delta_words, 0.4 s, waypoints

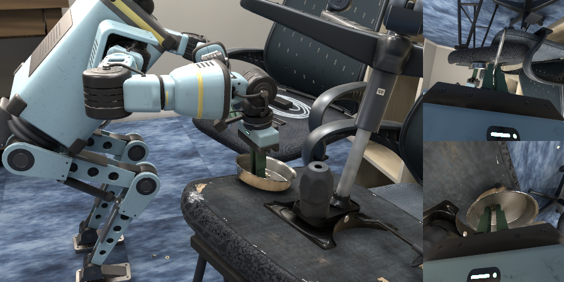R 117 549 949, 7 100 1, -39 2 92, 12. L 76 553 1283, 29 50 -81, 94 0 34, 4. Camera 1227, 1 44 90, 100 -1 0

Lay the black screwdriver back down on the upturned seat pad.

R right 0 tipaway 0 open 14 L right 0 tipaway 0 close 4
